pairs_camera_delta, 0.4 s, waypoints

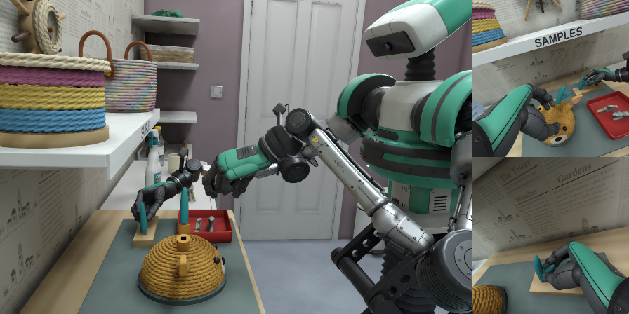R -247 163 949, -4 69 -72, -100 -4 2, 4, tips 15 38 125, 25 56 126, 7 57 126, -10 40 65, -21 39 58. L -22 73 745, -24 79 57, 97 13 22, 33, tips 15 -23 125, 24 -71 126, 6 -71 126, -10 -40 66, -21 -39 59. Base. Camera 443, 5 -98 -21

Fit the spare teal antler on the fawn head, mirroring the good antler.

R: position x=+1 y=-14 z=-2 grip=-4 thumb thumb_x=+1 thumb_y=+11 thumb_z=-4 index index_x=-1 index_y=-6 index_z=-1 middle middle_x=+0 middle_y=-4 middle_z=-2 ring ring_x=+0 ring_y=+0 ring_z=-4 little little_x=+1 little_y=+1 little_z=-4 | L: position x=-1 y=-8 z=+6 rotation rx=-2.2 ry=+5.5 rz=+2.7 grip=-1 thumb thumb_x=+0 thumb_y=+0 thumb_z=+0 index index_x=+0 index_y=+0 index_z=+0 middle middle_x=+0 middle_y=+0 middle_z=+0 ring ring_x=+0 ring_y=+0 ring_z=+0 little little_x=+0 little_y=+0 little_z=+0 | base forward=+0 left=+0 turn_left=+0.0
